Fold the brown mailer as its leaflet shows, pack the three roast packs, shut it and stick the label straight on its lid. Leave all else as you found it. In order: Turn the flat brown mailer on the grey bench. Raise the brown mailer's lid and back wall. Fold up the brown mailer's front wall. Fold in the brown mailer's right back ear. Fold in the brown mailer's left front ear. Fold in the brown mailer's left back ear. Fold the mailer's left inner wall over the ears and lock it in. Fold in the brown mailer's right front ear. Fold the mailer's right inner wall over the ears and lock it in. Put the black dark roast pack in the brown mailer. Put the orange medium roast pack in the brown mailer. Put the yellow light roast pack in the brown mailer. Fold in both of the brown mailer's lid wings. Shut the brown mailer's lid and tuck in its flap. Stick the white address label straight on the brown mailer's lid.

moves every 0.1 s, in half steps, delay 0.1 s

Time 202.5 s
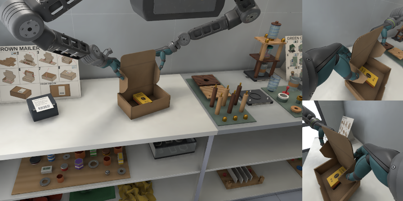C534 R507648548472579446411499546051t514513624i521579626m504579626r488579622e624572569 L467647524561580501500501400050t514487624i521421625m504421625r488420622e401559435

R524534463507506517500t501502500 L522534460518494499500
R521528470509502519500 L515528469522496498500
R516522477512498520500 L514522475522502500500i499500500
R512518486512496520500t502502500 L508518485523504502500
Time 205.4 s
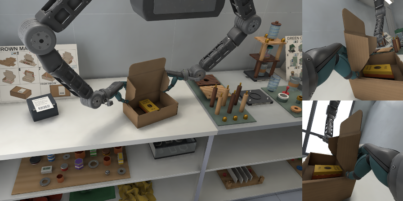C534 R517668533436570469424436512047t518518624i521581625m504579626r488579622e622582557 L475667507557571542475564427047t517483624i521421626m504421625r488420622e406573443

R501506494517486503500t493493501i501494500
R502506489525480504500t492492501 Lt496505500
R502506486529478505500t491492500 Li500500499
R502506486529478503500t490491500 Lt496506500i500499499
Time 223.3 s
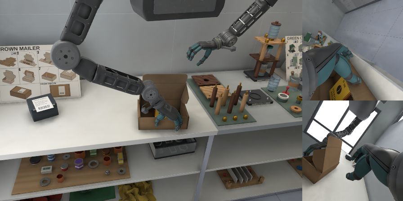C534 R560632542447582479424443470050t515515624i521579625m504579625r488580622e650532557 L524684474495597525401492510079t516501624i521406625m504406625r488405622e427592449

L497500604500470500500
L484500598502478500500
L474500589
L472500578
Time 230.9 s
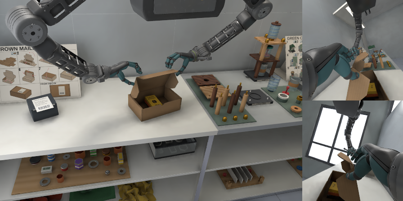C534 R533642534448564444430430485050t515514624i521579625m504579625r488580622e633565564 L484641508575565515450570449050t515486624i521421625m504421625r488420622e401564440

hold
R493504495 L509506503
R484510490 L517510505
R482510489 L517510507
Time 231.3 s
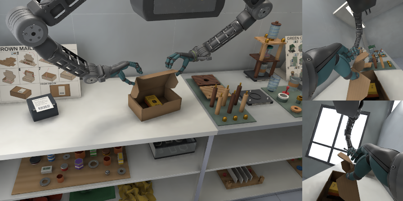C534 R532643533448564444430430485050t515514624i521579625m504579625r488580622e632566564 L485642508575565516450570448050t515486624i521421625m504421625r488420622e402566440

R488508492 L513508504
R496508490502498502500 L510510498502502502500
R504512485505496503500 L511512490505504503500
R509516480509494505500 L513516484509506505500
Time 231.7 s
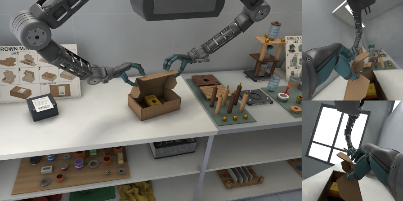C534 R530645531448565444431430483051t515513624i521579625m504579625r488580622e631568563 L488644508574565515449570449051t516487624i521421625m504421625r488420622e403568440

R510520476511492504500t500502500 L514520477509508507500
R512524474513490506500 L516524477512510508500t499498500
R510522476513490506500t500503500 L515524479512510508500
R508514485 L510514486
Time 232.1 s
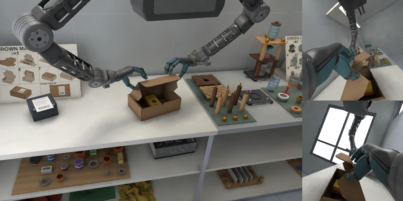C534 R532649527449567446434429475051t515513624i521579625m504579625r488580622e631569563 L490647505572567516444570456051t515487624i521421625m504421625r488420622e405569440

R503506495
R500502500
hold
R500502498t499502500 L500502500502502500500
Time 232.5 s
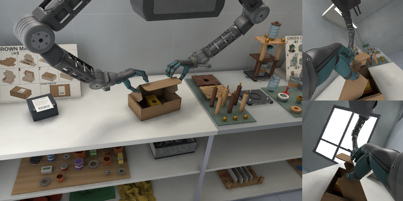C534 R533650525449568447436429471050t515514624i521579625m504579625r488580622e631570562 L491649503571568516441570460050t515486624i521421625m504421625r488420622e405570440

R501508492506498501500 L503510495505506503500t500498500
R504516485511496504500t499502500 L507518491508508509500
R507520483517494503500 L508522487510508512500
R509522482520494501500 L510522484511506516500
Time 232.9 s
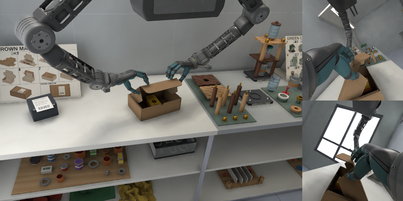C534 R534653524449570450437430466050t515514624i521579625m504579625r488580622e630570562 L492652502569571516437569465049t515485624i521421625m504421625r488420622e406570441

R509522480530498495500 L511522480511502527500
R512526478537502490500 L514524475513500538500
R512528476542506485500 L514526475512496545500
R510526478542508485500t501500500 L513524480509492543500t500500499
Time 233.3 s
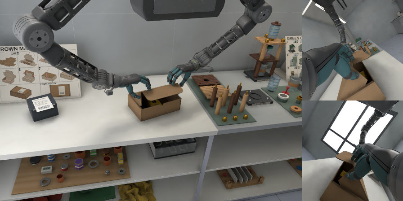C534 R536658520453582466434442452049t514515625i521579625m504580625r488580622e633569560 L494657498553582521423557471049t515485624i521421625m504421625r488420622e405569439

R508516487529506489500t501499500i499500500 L506516487507494527500t500501500
L501506494502498512500
Rt500499500
hold
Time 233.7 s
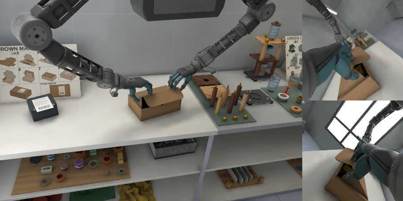C534 R538661518458589482429455445050t515515625i521580625m504580625r488580622e635567559 L494660496538589526416545470050t515486624i521421625m504421625r488420622e405567437

hold
R505510491515506495500m500498501 L505510493505496515500
R507522483531512491500 L510520486507490531500
R510528476538516487500m500498500 L515524479508488537500
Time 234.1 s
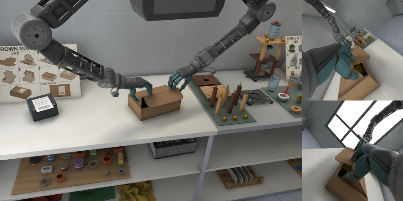C534 R538662518459590489427460444050t515515625i521579625m504580626r488580622e636567558 L494661495531591528413539470050t515486624i521420625m504421625r488420622e405567436

R505528479540516487500 L510518486510488535500
R502528486538516487500 L502500500508492521500
R504526485535516490500i501500500 L497482509501494508500
R502526488531516491500 L493478530486482500500
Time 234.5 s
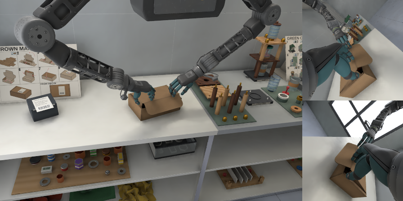C534 R540668515468593517419482445050t515515625i521579625m504579625r488580622e638569549 L495664493512593534410524465050t515486624i521421625m504421625r488420622e409567433

R500522490527514493500 L495484543473464498500
R499512496517508495500 L496492551465454500500
L498492547463454498500
Rm500501500 L496492549465454498500
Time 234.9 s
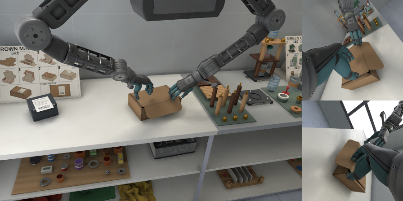C534 R540671514474590534414494449049t515515625i521579625m504578625r488580622e639573537 L494661502505599515424514436050t515486624i521421625m504421625r488420622e404571443

R500502502 L494494550465454498500
Ri499500500 L500496547465454498500
L500496549465454500500e523540527
Rm501501500 L507498552472450501500e538546520
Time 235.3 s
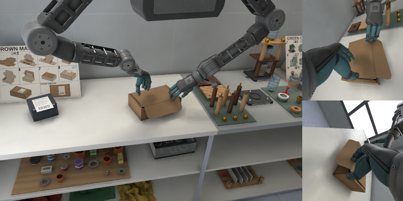C534 R540672514474590534414494449050t515515625i521579625m504579625r488580622e639573537 L493660510505600495445498416050t515486624i521421625m504421625r488420622e406575447

L511502555476446504500
L519506554481444505500
L523508553483444507500
L523510553483446509500
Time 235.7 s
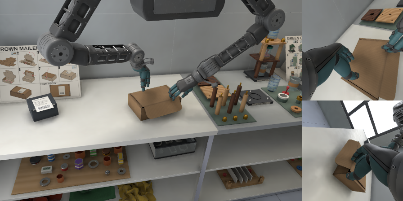C534 R540672514474590534414494449050t515515625i521580625m504580625r488580622e639573537 L496660520508598480480482404050t515486624i521421625m504421625r488420622e416586450

L523510555483446509500
L523508555483444507500
L523510553485444507500
L522518549485448509500e591534537
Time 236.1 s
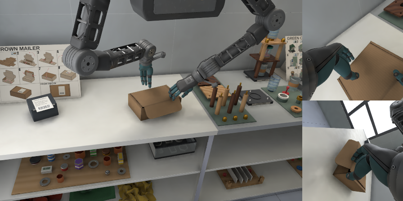C534 R540672514474590534414494449050t515515625i521580625m504580625r488580622e639573537 L501662531512595472519470407050t515486624i521421625m504421625r488420622e436597453

Rm500500501 L519528541487454508500
L514542524491470506500
R500500500 L509552503
Rm499500500 L503538493
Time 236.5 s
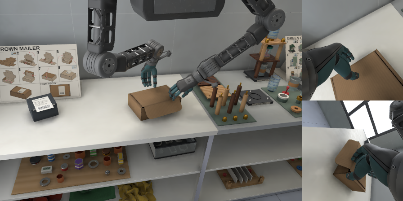C534 R541672514474590534414494449050t515515625i521579625m504580626r488580622e639573537 L505669537517593468545464418050t515486624i521421625m504421625r488420622e452602459

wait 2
L500500500
R500500500
R502494498 L502502498
R503486493m501500500 L503502495
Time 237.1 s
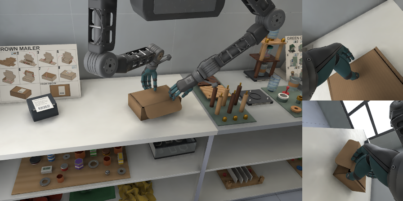C534 R540672514474590534414494449050t515515625i521579625m503580626r488580622e639573537 L505672537516593468545464418050t515486624i521421625m504421625r488420622e453602460

R504480477 L505502495500500498500
R503480459502502502500 L504500497498500498500
R497494448517504505500m500499499 L500500498
R493510444532508509500
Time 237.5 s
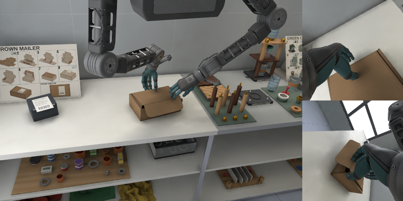C534 R541668510473590535414494449050t515515625i521579625m504580626r488580622e640571535 L506673536517593468544464418050t515486624i521421625m504421625r488420622e453602459

R489522445542510509500
R487528445544510511500
R483530448547510512500
R483530450547510514500i501500500m500501501
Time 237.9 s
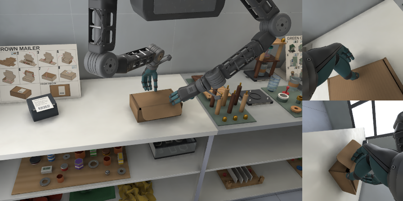C534 R539671500471576558411501454050t515515625i520579625m504578625r488580622e637577518 L506673536517593467545463418050t515486624i521421625m504421625r488420622e453602459

R481530461547508516500
R482532475543506517500
R482530491537502516500
R486524498529500513500
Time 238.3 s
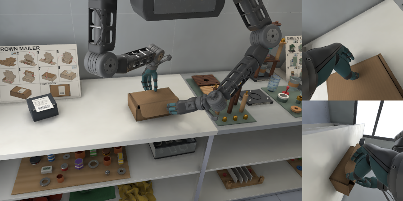C534 R536676492468550580408505461050t515515625i521579625m504580625r488580622e623587506 L506673536517593467545463418050t515486624i521421625m504421625r488420622e453602459

R492514503515500508500
R498506502507500503500
hold
hold
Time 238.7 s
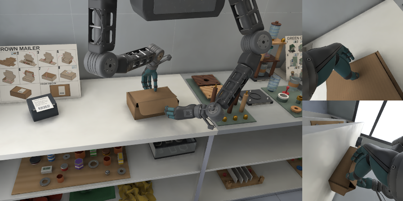C534 R534679492465537586408504461050t515514625i521579625m504580625r488580622e615591504 L506672536517593467545463418050t515486624i521421625m504421625r488420622e453602459

R489500494500516500500 L506502499498516498500
R480502487502530502500 L512502496493530497500t501500500
R478500490504526501500 L508502497491524495500
R488500504504512501500 L502500500489510496500
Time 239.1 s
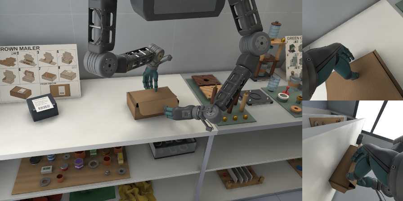C534 R532679491473536590405504470050t515514625i521579625m504579625r488580622e611592499 L507673536515592464536461415050t515485624i521421625m504421625r488420622e452602461

R499492516506502501500 L501500508485502494500t500501500
R496480515507500503500 L499500508478500491500
R494468513507500503500i499500500 L495502509470500489500
R494464515 L495502509467500487500
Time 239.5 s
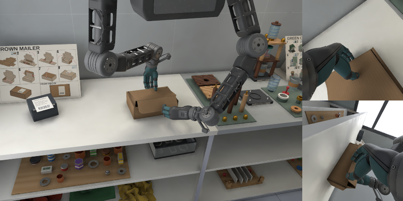C534 R531677493478532592403503475050t515514625i522579625m504579625r488580622e609593498 L507672536516587454530451418050t515486624i521420625m504420625r488420622e453603465

R495462519 L498502511465500488500t500499500m499501500
R495464519 L497502509468500489500
R493472519 L497504509472500490500i500501500e510504545
R493480519 L497502507478500491500
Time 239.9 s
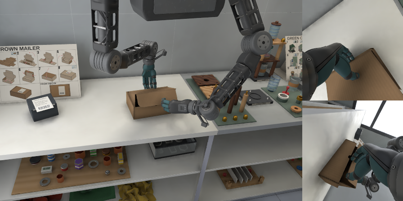C534 R530670496477530593403503475050t515514625i521579625m504579625r488580622e614590500 L507672537523572435525431432051t515486624i521420625m504420625r488420622e456605474

R494490513m501501500 L498502502487500494500
Rm501502500 Lm501502500
Ri499501500 L501502496498500500500
R498500502 L502500498
